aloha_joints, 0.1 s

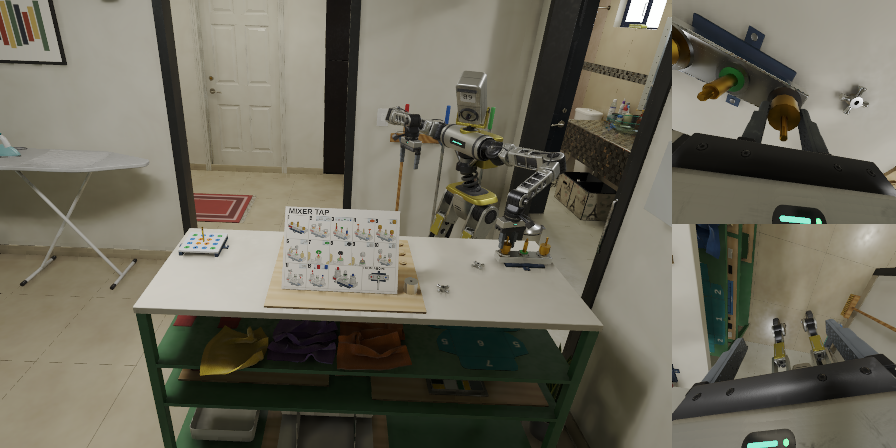R joints 108 13 -87 90 108 -97 79, 405 7 262, 0 0 -100, 0 -100 0, 110. L joints 40 101 -59 88 100 -72 67, 295 592 80, 0 0 -100, 98 -19 0, 40. Torso joints 443. Base. Camera 1625 1700 927, -40 -81 -44, -90 43 3
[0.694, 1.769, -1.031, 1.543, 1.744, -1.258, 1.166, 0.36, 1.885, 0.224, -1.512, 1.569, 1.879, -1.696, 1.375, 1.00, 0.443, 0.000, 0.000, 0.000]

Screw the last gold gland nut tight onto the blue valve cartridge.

[0.699, 1.775, -1.039, 1.551, 1.742, -1.246, 0.672, 0.27, 1.885, 0.224, -1.512, 1.570, 1.879, -1.696, 1.376, 1.00, 0.443, 0.000, 0.000, 0.000]
